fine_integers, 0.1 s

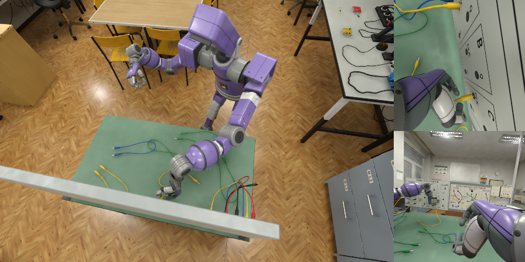R 374 -343 232, 22 62 -75, 88 20 42, 10, tips 18 30 106, 18 65 108, 6 44 74, -10 40 66. L 762 126 164, 76 -47 -44, 23 -44 87, 9, tips 16 -29 106, 18 -63 108, 7 -43 68, -10 -42 60. Base. Camera 765 370 1018, -37 -32 -87, -59 81 -4
37432,-34303,23205,-15758,-22841,-10081,951,1765,2955,10640,1781,6459,10799,635,4354,7396,-1021,3998,6611,76208,12635,16442,19739,7936,7864,942,1593,-2867,10629,1767,-6328,10783,657,-4290,6815,-992,-4187,5999,0,0,0

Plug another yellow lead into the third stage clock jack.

37460,-34289,23207,-15760,-22841,-10080,943,1772,2924,10680,1777,6441,10799,635,4362,7401,-1023,4003,6572,75907,12232,16342,19738,7933,7845,633,1686,-3183,10654,1767,-6228,10783,657,-4390,7315,-992,-4087,6499,-3,6,0
